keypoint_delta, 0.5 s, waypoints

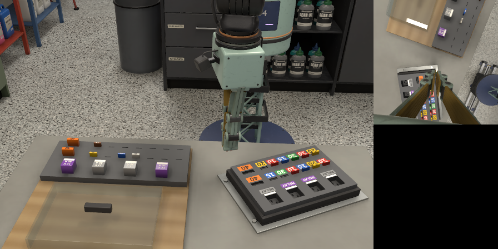R 98 547 770, -1 100 0, -13 0 99, 4. Base. Camera 659, 0 55 84, 100 0 0

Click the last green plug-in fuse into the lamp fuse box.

R603511467505501504499501493 B500500500
